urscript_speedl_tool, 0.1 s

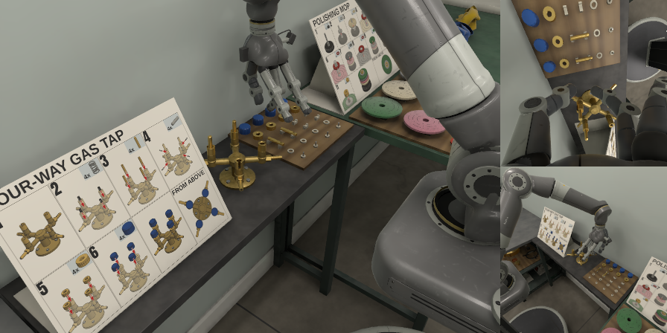R 35 567 1015, 4 100 -5, 60 -6 -80, 25, tips 0 -25 176, 30 122 159, 0 23 178, -30 125 157. Base. Camera 727, 0 61 79, 100 0 0

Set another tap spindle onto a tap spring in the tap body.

speedl(in_tool([0.054, -0.002, 0.023, -0.01, -0.04, 0.65]), a=5)
rq_move(213)
set_thumb([0.000, 0.000, 0.000])
set_index([0.000, 0.000, 0.000])
set_middle([0.000, 0.000, 0.000])
set_ring([0.000, 0.000, 0.000])
set_base([0.000, 0.000, 0.00])
